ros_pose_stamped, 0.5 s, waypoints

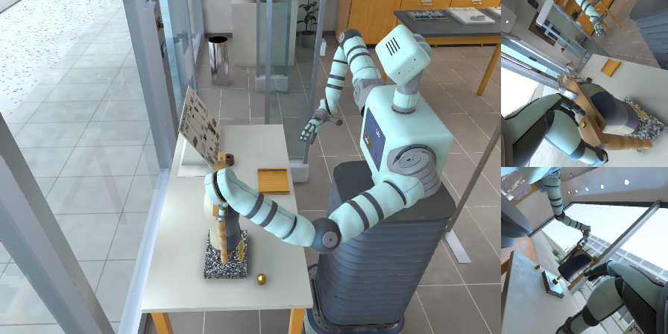R 233 -300 232, 41 49 -77, 49 59 64, 81, tips 13 -10 103, 20 89 104, 6 90 106. L 578 221 380, 17 0 -99, -1 100 0, 44, tips 12 -1 104, 13 -78 105, 5 -36 62. Base. Camera 511 955 1142, -2 -77 -64, -100 4 -1
right_pose: {position: {x: 0.2326, y: -0.2999, z: 0.2320}, orientation: {x: 0.322, y: 0.884, z: 0.320, w: 0.117}}
right_gripper: {position: 0.0806}
right_thumb: {thumb_x: 0.0127, thumb_y: -0.0105, thumb_z: 0.1031}
right_index: {index_x: 0.0200, index_y: 0.0889, index_z: 0.1044}
right_middle: {middle_x: 0.0055, middle_y: 0.0898, middle_z: 0.1057}
left_pose: {position: {x: 0.5778, y: 0.2215, z: 0.3802}, orientation: {x: -0.004, y: 0.996, z: -0.002, w: 0.084}}
left_gripper: {position: 0.0436}
left_thumb: {thumb_x: 0.0124, thumb_y: -0.0008, thumb_z: 0.1045}
left_index: {index_x: 0.0128, index_y: -0.0776, index_z: 0.1053}
left_middle: {middle_x: 0.0050, middle_y: -0.0364, middle_z: 0.0624}
base: {forward: 0.0000, left: 0.0000, turn_left: 0.000}

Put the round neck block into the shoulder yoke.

right_pose: {position: {x: 0.2788, y: -0.3640, z: 0.2212}, orientation: {x: 0.308, y: 0.881, z: 0.339, w: 0.120}}
right_gripper: {position: 0.0660}
right_thumb: {thumb_x: 0.0129, thumb_y: 0.0012, thumb_z: 0.1041}
right_index: {index_x: 0.0199, index_y: 0.0789, index_z: 0.1054}
right_middle: {middle_x: 0.0055, middle_y: 0.0790, middle_z: 0.1051}
left_pose: {position: {x: 0.5478, y: 0.2211, z: 0.3893}, orientation: {x: -0.003, y: 0.997, z: -0.019, w: 0.076}}
left_gripper: {position: 0.0438}
left_thumb: {thumb_x: 0.0124, thumb_y: -0.0011, thumb_z: 0.1045}
left_index: {index_x: 0.0129, index_y: -0.0778, index_z: 0.1053}
left_middle: {middle_x: 0.0050, middle_y: -0.0365, middle_z: 0.0625}
